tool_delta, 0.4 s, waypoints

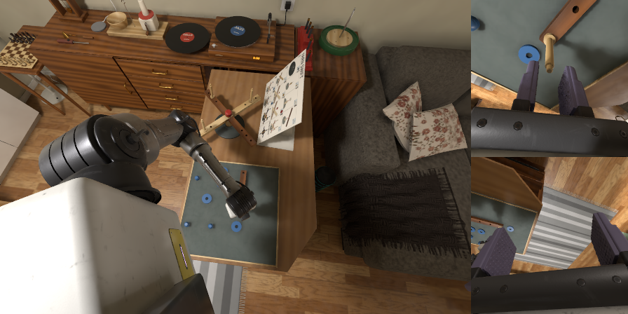R 455 395 -130, 0 100 0, 41 0 -91, 94. L 17 766 94, 0 100 0, 92 0 40, 27. Base. Head 66 68. Camera 908, 0 92 38, 100 0 0

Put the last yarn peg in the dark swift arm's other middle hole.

R500500500 L500500558500500501500 B500500500 E499500
